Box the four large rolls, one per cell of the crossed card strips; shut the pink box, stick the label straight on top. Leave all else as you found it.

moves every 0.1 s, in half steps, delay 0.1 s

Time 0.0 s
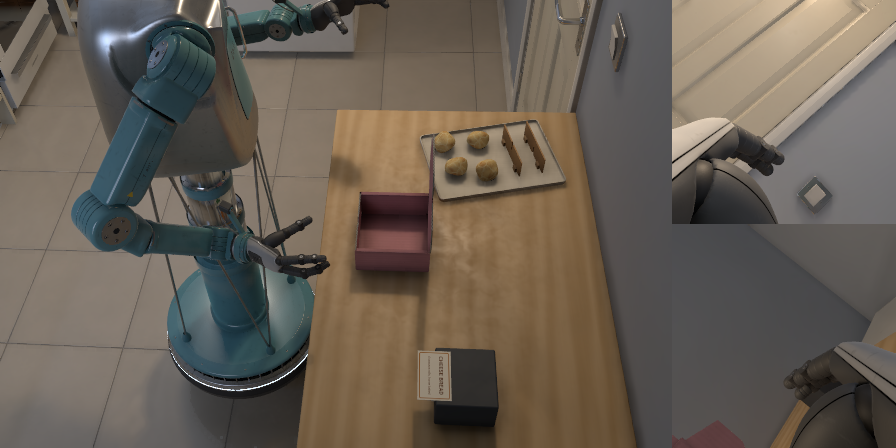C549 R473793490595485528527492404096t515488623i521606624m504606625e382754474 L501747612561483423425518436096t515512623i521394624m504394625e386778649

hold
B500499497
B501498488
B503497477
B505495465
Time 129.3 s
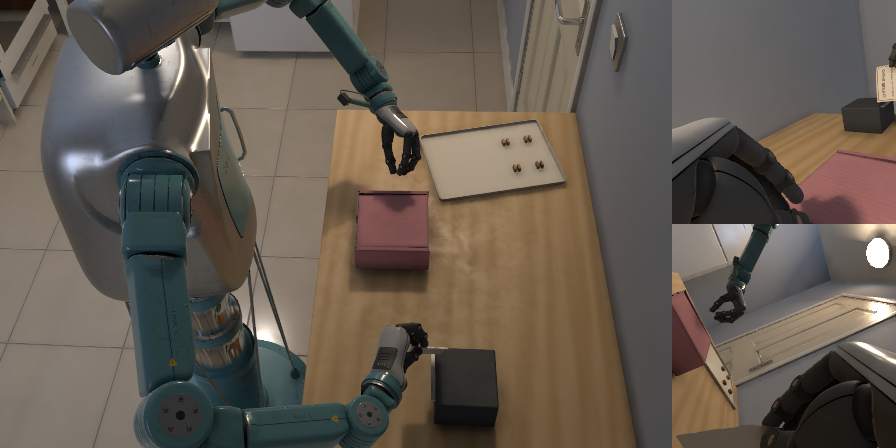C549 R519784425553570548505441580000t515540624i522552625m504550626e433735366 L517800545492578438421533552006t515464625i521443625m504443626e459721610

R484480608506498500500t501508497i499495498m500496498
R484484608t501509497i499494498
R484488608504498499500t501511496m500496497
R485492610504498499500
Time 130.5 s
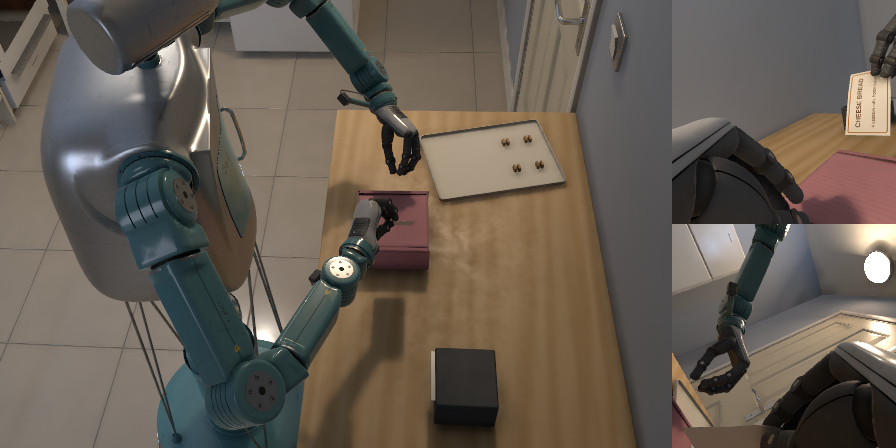C549 R510781494553564556503433574000t515540624i521551625m504550625e454753386 L517800545492578438421533552006t515464625i521443625m504443626e459721610

R487528594507502499500
R491524575506502500500
R494518553504502502500
R497508527
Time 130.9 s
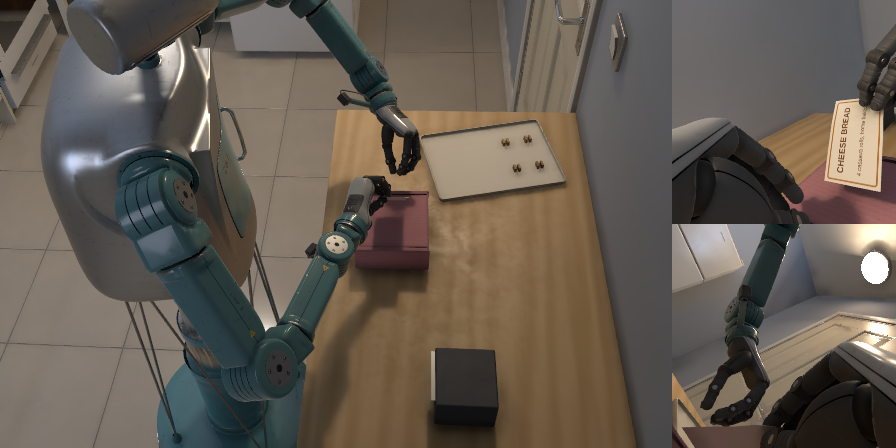C549 R508786514554562558504430571000t515540624i521551625m504550625e456765402 L517800545492578438421533552006t515464625i521443625m504443626e459721610

Rt500507497i500496498m500496498
R500500500
Rt500507498
hold
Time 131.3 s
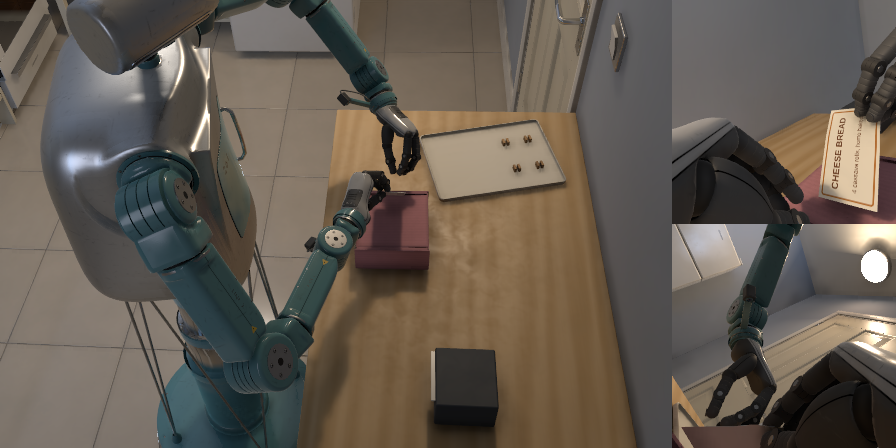C549 R507787518554561558505429571000t515540623i521552625m504550625e456766406 L517800545492578438421533552006t515464625i521443625m504443626e459721610

R500504500500500497500
R499512496500502492500
R498518494499504490500
R498522494499506490500
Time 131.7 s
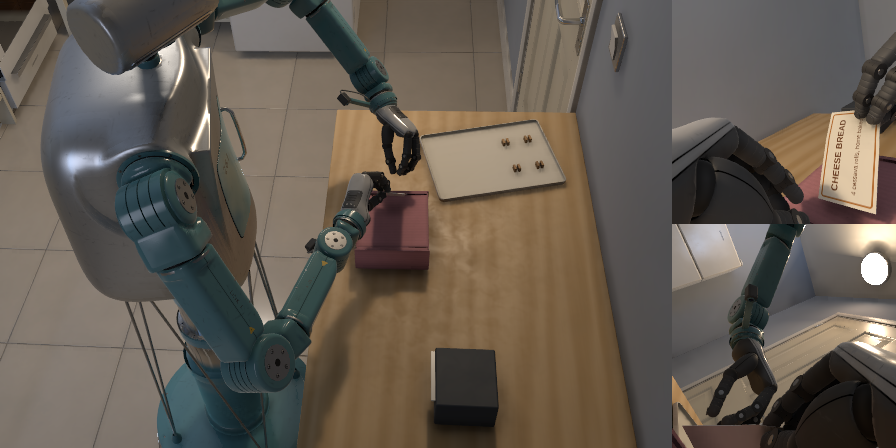C549 R507788517555560558503429570000t515540624i521552625m504550625e453768407 L517800545492578438421533552006t515464625i521443625m504443626e459721610

R500522494
R500522494500502497500
R500522492
R498524486
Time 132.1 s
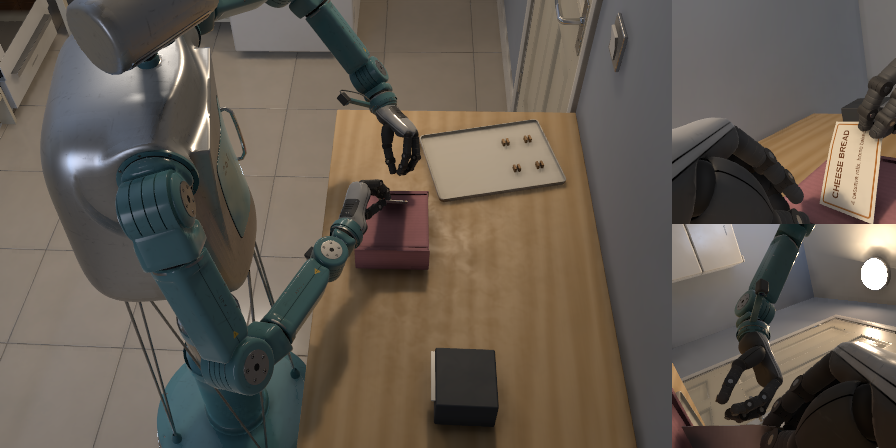C549 R507793516560557556502429571000t515540624i521552625m504550625e444773410 L517800545492578438421533552006t515464625i521443625m504443626e459721610

R498524483e461514510
R498524483e462512512
R498526483
R499526484
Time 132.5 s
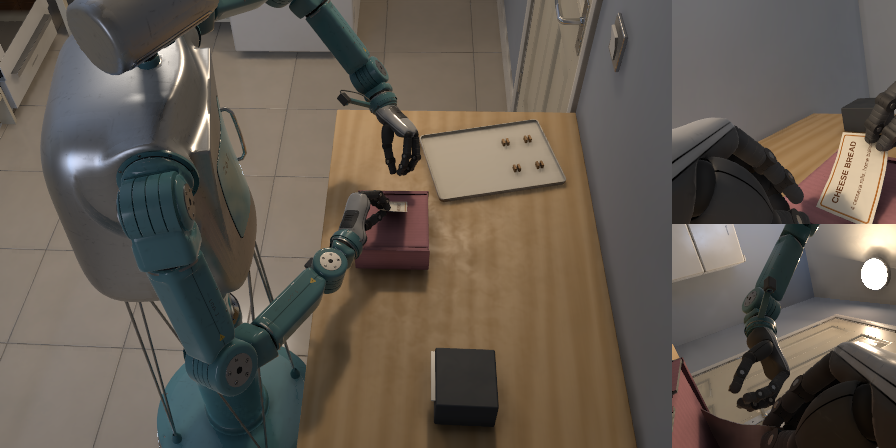C549 R507798513560557556502429571000t515540624i521552625m504550625e437776412 L517800545492578438421533552006t515464625i521443625m504443626e459721610

R499526487
R499528490
R500522494
R500510497
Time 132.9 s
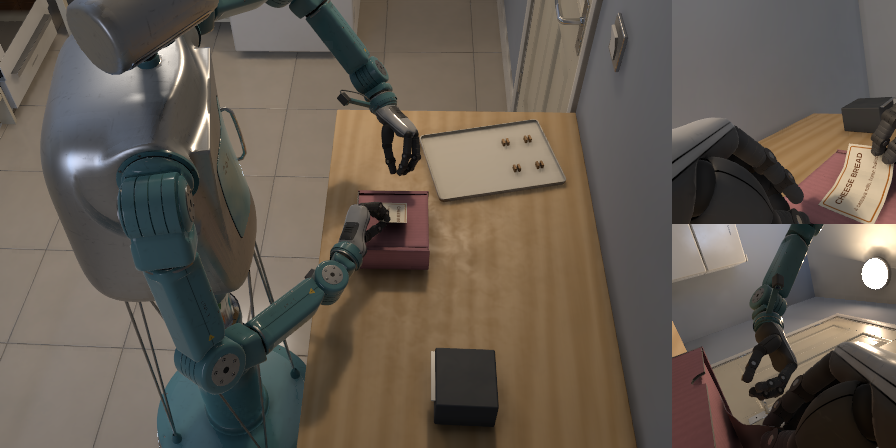C549 R507804510560557556502429571000t515540624i521552625m504550625e432777415 L517800545492578438421533552006t515464625i521443625m504443626e459721610

hold
hold
L491504478
L484510455
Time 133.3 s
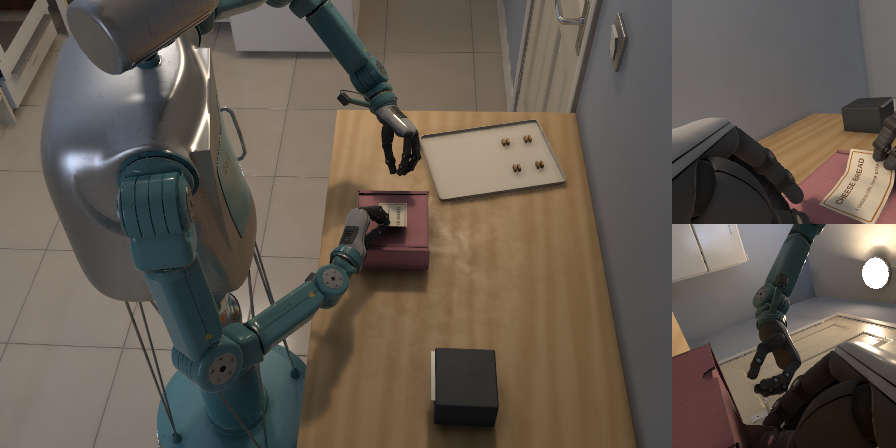C549 R507805510560557556502429571000t515540624i521552625m504550625e431778416 L517800545492578438421533552006t515464625i521443625m504443626e459722610

L477514438
L474516432
L478522442
L485528459
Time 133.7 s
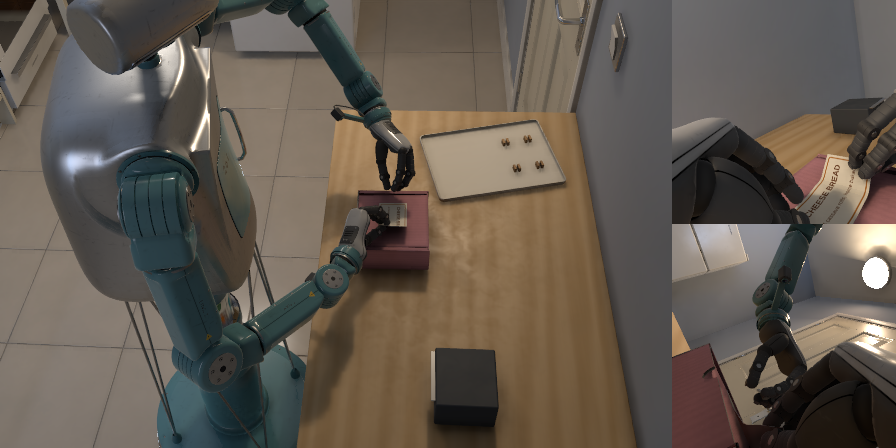C549 R507805510560557556502429571000t515540624i521552625m504550625e431778415 L512803532491578438421533553006t515464625i521443625m504443626e458727608

L493528480
L499522493
L500512500
hold
